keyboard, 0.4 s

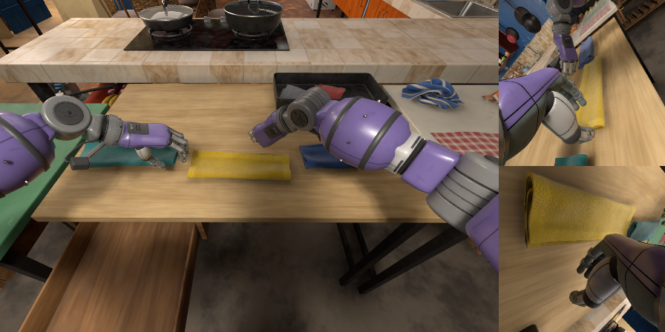R 60 423 516, 5 48 87, -77 57 -27, 32, tips 15 23 125, 21 71 125, 4 70 125, -12 71 122. L -197 409 378, 17 97 19, -93 22 -29, 40, tips 15 -19 124, 21 -74 126, 4 -74 125, -13 -75 122. Base. Head 0 49. Camera 1307, 0 75 66, 100 0 0

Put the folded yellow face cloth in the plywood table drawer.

R> d41 f13 s40 k26 e16 j17
